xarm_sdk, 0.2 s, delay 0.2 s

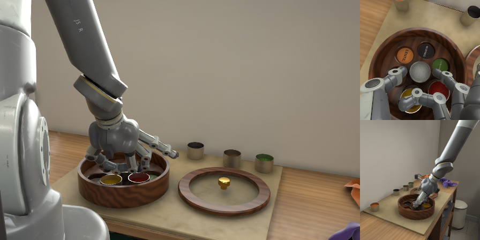R 603 15 70, 50 0 -87, 5 -100 3, 61, tips 0 -44 176, 30 126 155, 0 41 178, -30 -25 119. Base. Camera -248 -234 498, 94 12 -33, 14 -99 3
arm.set_servo_cartesian([603.5, 15.3, 69.8, 177.7, -29.8, 4.2])
arm.set_gripper_position(341)
arm.move_thumb(0.0, -43.6, 176.0)
arm.move_index(30.3, 126.3, 155.3)
arm.move_middle(0.0, 40.9, 178.2)
arm.move_ring(-30.3, -25.3, 119.2)
base.move(0.0, 0.0, 0.0)

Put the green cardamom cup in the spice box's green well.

arm.set_servo_cartesian([616.7, -14.8, 107.6, 177.6, -29.9, 2.3])
arm.set_gripper_position(338)
arm.move_index(30.3, 126.0, 155.7)
arm.move_middle(0.0, 40.5, 178.1)
base.move(-0.2, 0.0, 0.0)
